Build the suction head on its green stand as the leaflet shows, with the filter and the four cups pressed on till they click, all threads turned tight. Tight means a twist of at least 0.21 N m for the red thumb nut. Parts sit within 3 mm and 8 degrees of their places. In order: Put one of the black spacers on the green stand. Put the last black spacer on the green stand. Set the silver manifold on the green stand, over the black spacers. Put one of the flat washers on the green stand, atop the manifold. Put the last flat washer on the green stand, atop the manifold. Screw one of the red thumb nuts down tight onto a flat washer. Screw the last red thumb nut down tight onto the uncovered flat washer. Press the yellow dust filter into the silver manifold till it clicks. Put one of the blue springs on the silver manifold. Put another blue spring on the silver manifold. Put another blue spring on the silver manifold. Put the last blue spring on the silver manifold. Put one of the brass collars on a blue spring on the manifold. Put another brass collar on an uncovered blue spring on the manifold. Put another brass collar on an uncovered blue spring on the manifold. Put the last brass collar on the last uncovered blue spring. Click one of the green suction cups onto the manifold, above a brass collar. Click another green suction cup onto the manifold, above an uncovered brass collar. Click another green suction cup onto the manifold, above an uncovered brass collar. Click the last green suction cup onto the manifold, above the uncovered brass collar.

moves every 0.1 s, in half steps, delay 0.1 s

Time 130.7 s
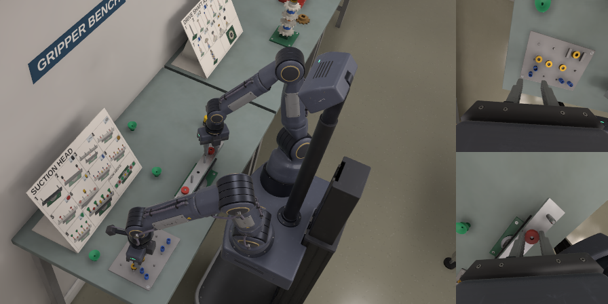C551 R523868547500600500599500512028e576753546 L470861426500600500526500597037e532756424

R502496500500606502500
R502496500500606502500
R504496499500608502500
R504496499500608502500
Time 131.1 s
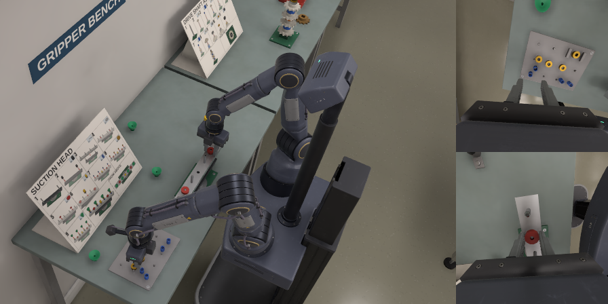C551 R523868547500600500577500436028e576752538 L469861426500600500526500597037e532756424

R504496499502580500500
R504496499502534500500
hold
hold
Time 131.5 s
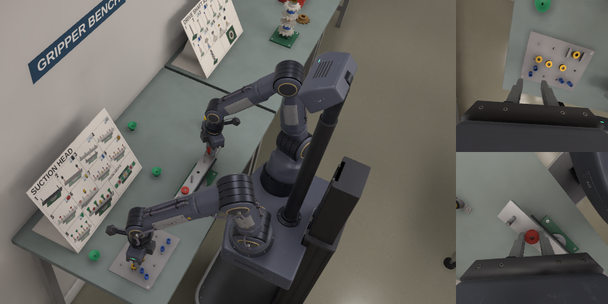C551 R523868547500600500540500408028e575753533 L469861426500600500526500597037e533756424

R504496499500498500510
R504496499500498500508
hold
hold
hold
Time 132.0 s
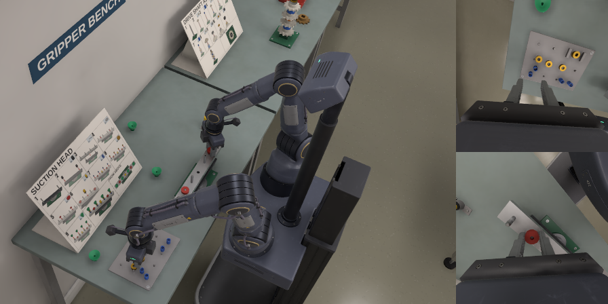C551 R523868547500600500540500408036e575753533 L470861426500600500526500597037e532756424

hold
R502500502500490500500
R502500502500450500500
R502500502500410500500
